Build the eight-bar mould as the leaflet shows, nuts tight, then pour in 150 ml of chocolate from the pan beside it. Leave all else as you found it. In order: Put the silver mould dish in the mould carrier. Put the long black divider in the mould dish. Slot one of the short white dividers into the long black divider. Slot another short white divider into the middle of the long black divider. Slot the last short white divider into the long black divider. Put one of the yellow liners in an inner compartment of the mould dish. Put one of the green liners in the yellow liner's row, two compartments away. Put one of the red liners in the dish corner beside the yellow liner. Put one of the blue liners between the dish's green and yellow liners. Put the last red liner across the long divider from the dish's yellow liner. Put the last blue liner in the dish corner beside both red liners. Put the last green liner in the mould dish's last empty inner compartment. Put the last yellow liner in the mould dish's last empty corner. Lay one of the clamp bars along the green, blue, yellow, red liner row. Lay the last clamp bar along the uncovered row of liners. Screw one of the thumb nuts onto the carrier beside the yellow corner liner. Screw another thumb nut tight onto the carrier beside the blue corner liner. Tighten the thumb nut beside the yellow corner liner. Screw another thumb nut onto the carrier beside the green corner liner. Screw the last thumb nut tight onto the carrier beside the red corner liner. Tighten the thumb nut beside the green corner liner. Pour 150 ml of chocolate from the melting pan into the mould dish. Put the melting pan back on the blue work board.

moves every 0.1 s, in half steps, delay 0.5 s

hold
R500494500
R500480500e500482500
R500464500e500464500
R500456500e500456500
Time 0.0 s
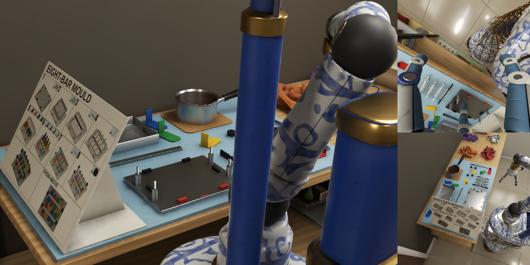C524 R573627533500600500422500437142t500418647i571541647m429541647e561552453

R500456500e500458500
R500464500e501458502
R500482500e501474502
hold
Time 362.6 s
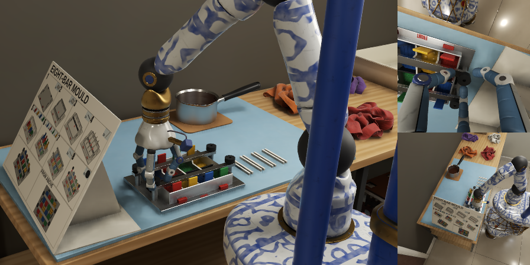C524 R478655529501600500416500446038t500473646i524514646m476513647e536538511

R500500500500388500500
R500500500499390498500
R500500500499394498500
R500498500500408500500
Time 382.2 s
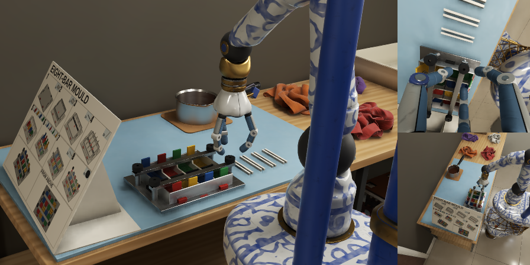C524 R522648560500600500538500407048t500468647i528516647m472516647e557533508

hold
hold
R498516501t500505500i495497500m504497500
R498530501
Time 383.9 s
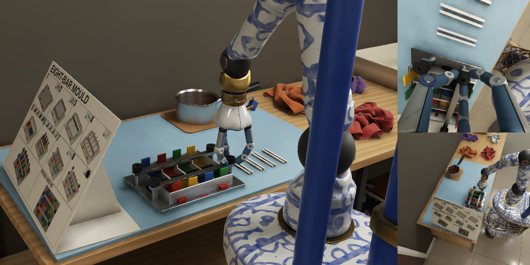C524 R522655560501600500536500407024t500481647i518510648m483509647e551535511

Rt500512495m509491494
R500498500500502500500t500515493i484489491m513489491
R500498500500522500500t500522489i477484485m521485485
R500498500500548500500t500523488i475483483m523484484
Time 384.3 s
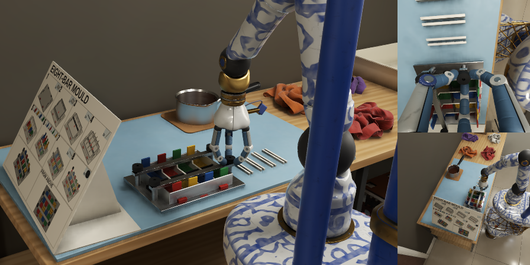C524 R522656560501600500498500400021t500481647i517510646m486510646e551535511

R500498500501580502500
R500498500501606502500m522484484
R502498499500614500500
R502498499500618500500
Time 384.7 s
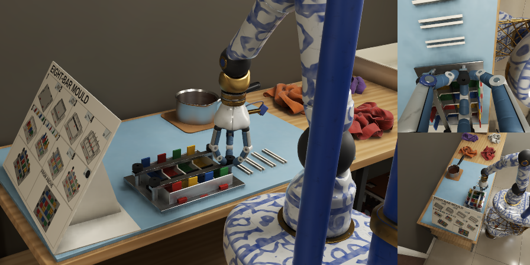C524 R522656560501600500494500400020t500481647i515510646m486509646e551535511

R502498499500616500500e492500493
R501498497498618501500i478483484m521483484
R501498497499618503500
R501498497501618502500
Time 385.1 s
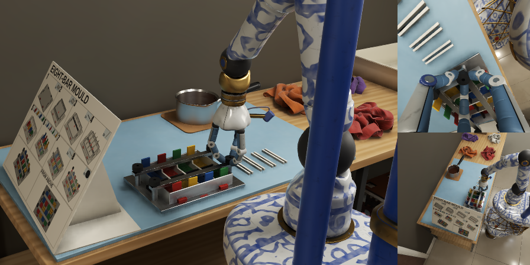C524 R522656560500600500435500424019t500481647i514509646m487509646e550535511

R500498496500618500500
R500498496500618500500t500523487i479482484e488502491
R500498496500616500500
R500498496500616500500
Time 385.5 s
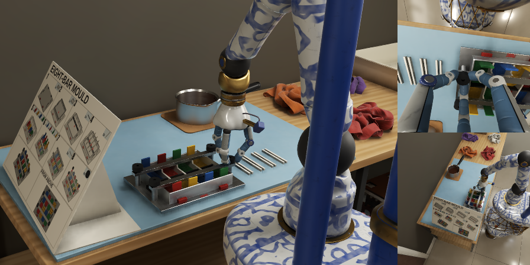C524 R522656561500600500400501503019t500481647i514510646m486508646e548535510

R500498496501618502500i480480485m523482483
R497498495501614502500e486502487
R497498495498596501500
R497498495500570500500
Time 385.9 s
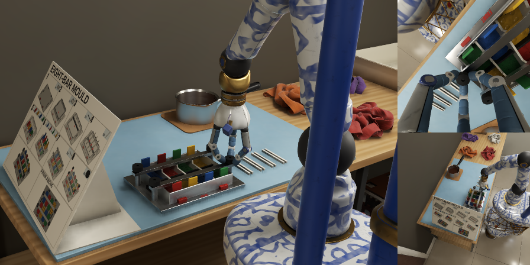C524 R522656561501600500439500579019t500481647i513510646m485508646e546535508

R495498496500538500500
R495498496500512500500
Rt500523487i479479483
hold
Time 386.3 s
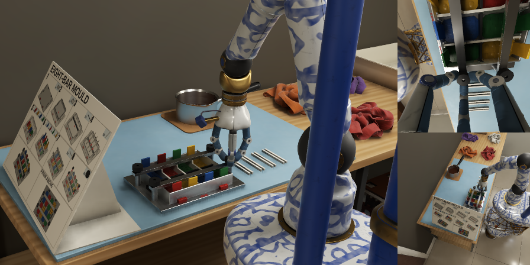C524 R522656561501600500521500598019t500482646i514510646m485509646e543536506

R495498496498504501500t500525486i477478481m524480481
R495498496498536501500t500527484i476477479m526479479
R495498496500568500500
R495498496500584500500e476508481
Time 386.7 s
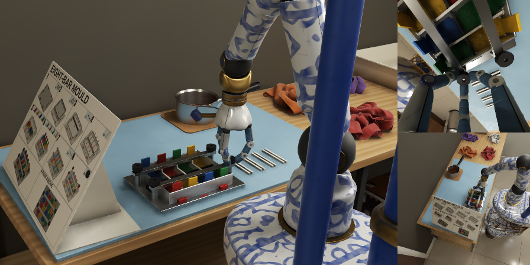C524 R522656561501600500544499590019t500482646i514510647m486509646e542536506

R496498497501580502500t500526485
R495498498500550500500
R495498498500518500500
Rt500525485i472478478
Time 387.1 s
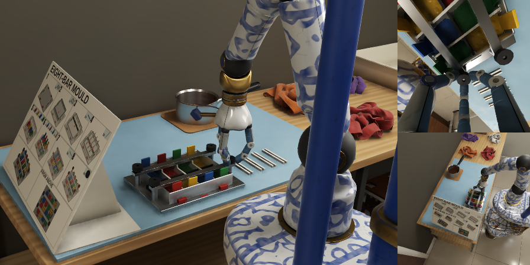C524 R522656561501600500560500580019t500483646i514510646m486510646e540536505

hold
R496498500500504500500
R496498500500536500500
R496498500500570500500
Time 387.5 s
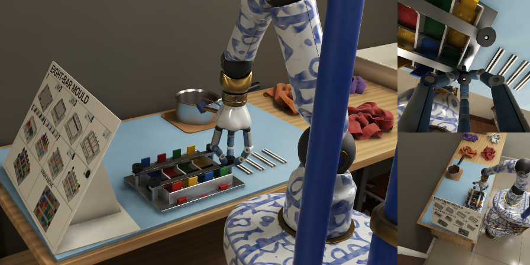C524 R523656560501600500590499544019t500483646i517509647m487509646e536538502

R496498500501584502500i470480477m523479480
R497498502501580502500
R496498505500550500500i467482477m521479481e464516486
R496498505500520500500
